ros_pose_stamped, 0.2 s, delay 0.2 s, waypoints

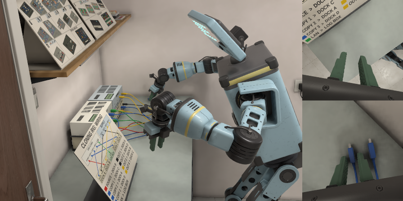R 583 -602 19, 43 -25 -87, -49 -87 1, 21. L 436 407 223, 19 -22 -96, -75 -66 1, 26. Base. Camera 279 1609 900, 13 -92 -37, -99 -12 -5
right_pose: {position: {x: 0.5827, y: -0.6024, z: 0.0191}, orientation: {x: 0.935, y: -0.246, z: 0.248, w: 0.069}}
right_gripper: {position: 0.0210}
left_pose: {position: {x: 0.4359, y: 0.4071, z: 0.2228}, orientation: {x: 0.902, y: -0.405, z: 0.131, w: 0.063}}
left_gripper: {position: 0.0262}
base: {forward: 0.0000, left: 0.0000, turn_left: 0.000}

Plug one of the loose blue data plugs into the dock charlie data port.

right_pose: {position: {x: 0.5846, y: -0.6046, z: 0.0141}, orientation: {x: 0.934, y: -0.246, z: 0.250, w: 0.067}}
right_gripper: {position: 0.0001}
left_pose: {position: {x: 0.4355, y: 0.4070, z: 0.2230}, orientation: {x: 0.901, y: -0.407, z: 0.133, w: 0.065}}
base: {forward: -0.0002, left: 0.0000, turn_left: -0.001}
